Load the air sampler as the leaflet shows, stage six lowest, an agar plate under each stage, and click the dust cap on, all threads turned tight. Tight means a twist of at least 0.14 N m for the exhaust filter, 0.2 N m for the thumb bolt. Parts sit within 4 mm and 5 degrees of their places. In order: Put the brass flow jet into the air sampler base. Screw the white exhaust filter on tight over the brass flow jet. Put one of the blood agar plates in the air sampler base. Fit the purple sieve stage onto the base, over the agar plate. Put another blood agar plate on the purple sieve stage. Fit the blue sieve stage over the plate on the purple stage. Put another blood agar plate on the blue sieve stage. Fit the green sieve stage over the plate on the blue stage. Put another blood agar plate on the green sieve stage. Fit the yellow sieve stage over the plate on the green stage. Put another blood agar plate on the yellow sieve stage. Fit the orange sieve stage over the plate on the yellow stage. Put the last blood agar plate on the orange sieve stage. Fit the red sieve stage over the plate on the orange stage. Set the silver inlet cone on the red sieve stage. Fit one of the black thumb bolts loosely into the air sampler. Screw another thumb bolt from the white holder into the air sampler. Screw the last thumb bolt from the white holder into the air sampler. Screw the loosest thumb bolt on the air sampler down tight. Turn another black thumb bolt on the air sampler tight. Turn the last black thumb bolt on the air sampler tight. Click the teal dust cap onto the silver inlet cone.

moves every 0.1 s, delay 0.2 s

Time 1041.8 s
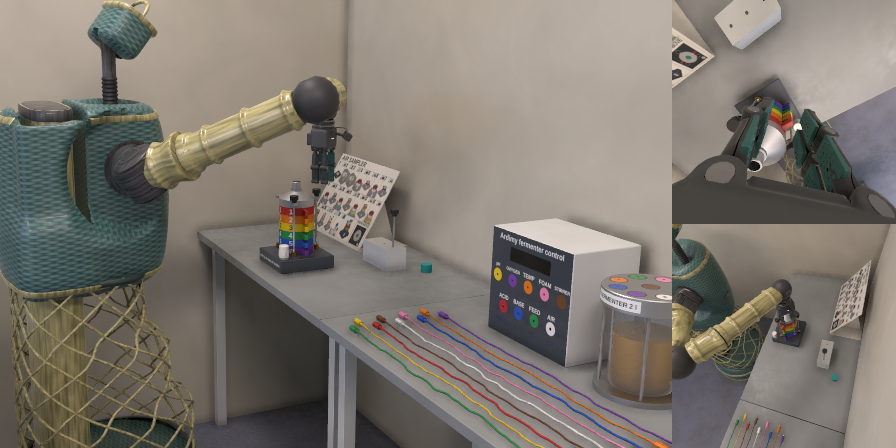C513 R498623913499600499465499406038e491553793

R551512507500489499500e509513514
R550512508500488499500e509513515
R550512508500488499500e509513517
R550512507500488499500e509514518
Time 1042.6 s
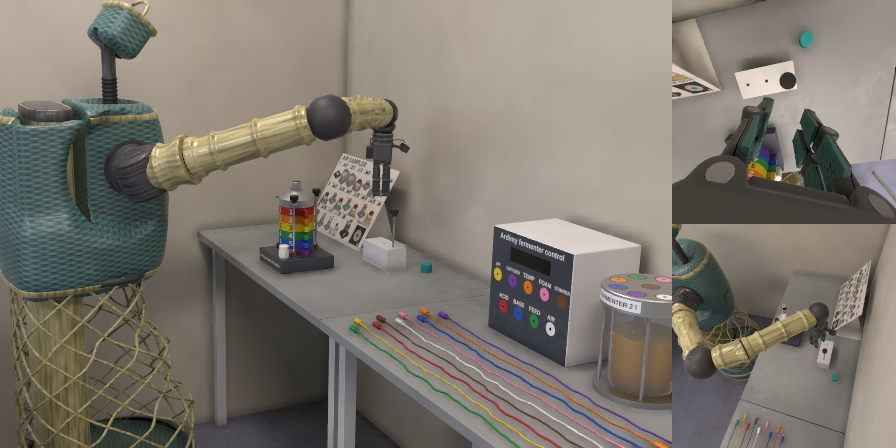C513 R542633918499600499500499400038e499565807

R514503503501497499500
R506501501500499499500
hold
hold
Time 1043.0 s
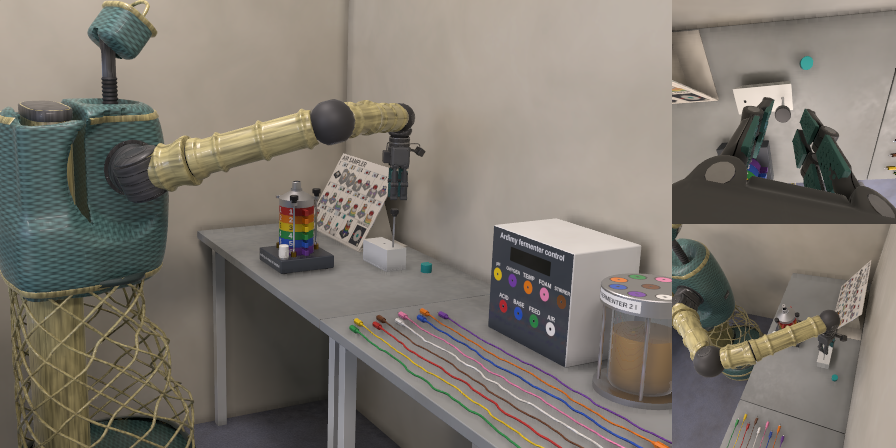C513 R553636920499600499508499400038e501568811

hold
hold
R496507501
R492515501
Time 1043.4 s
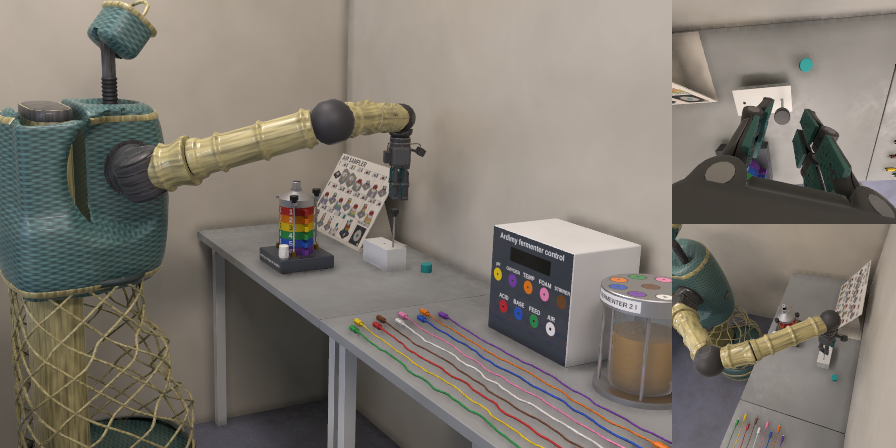C513 R553636920500600499509499400038e501568812

R493519500
R496518500e502509497
R499515500
R500512500
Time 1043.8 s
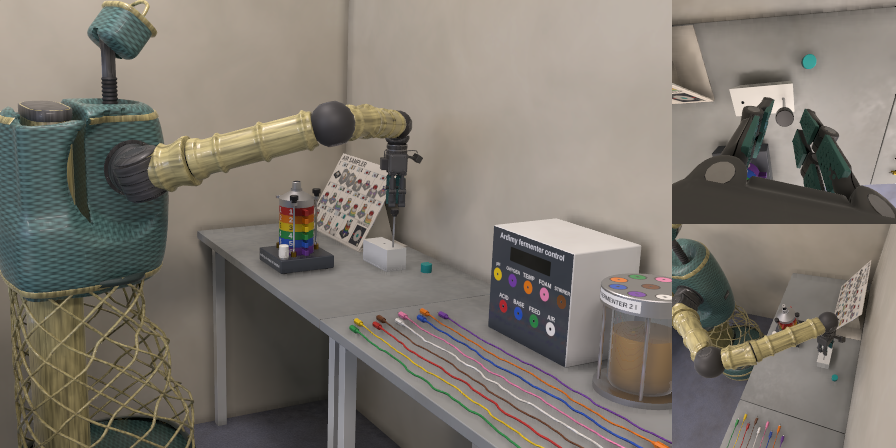C513 R551642920500600499509499400038e501569811

hold
R499501500
hold
hold
